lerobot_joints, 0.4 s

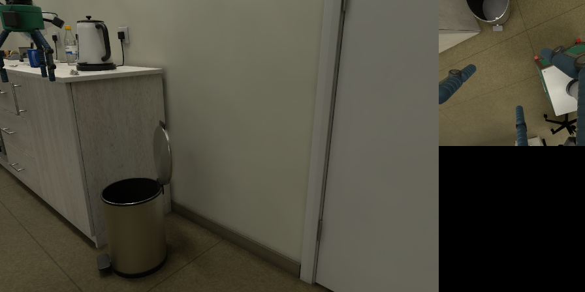R joints -36 15 42 92 0 30 -164, 538 369 822, 0 1 -100, 33 -94 -1, 128. Torso joints 104. Camera 219 -648 924, 70 64 -32, 67 -74 -1
{"j1.pos": -35.9, "j2.pos": 15.0, "j3.pos": 41.7, "j4.pos": 92.5, "j5.pos": 0.4, "j6.pos": 30.4, "j7.pos": -163.6, "grip.pos": 100, "t1.pos": 104.4}

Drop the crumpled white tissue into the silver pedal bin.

{"j1.pos": -37.3, "j2.pos": 15.0, "j3.pos": 40.7, "j4.pos": 90.2, "j5.pos": -0.1, "j6.pos": 27.8, "j7.pos": -158.1, "grip.pos": 80, "t1.pos": 104.4}
